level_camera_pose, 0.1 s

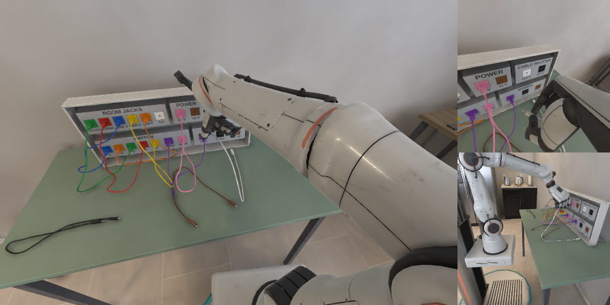R -67 425 529, -40 90 14, 57 13 81, 0, tips 25 54 154, 26 78 156, 9 64 88, -15 61 79, -32 60 72. Base. Camera 660, 0 70 72, 100 0 0
R483606382460590514557513581000t500500500i500500500m500500500r500500500l500500500 B500500500

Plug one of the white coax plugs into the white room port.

R478604380462591518568514572000t504525485i506476483m500500499r500500499l501500500
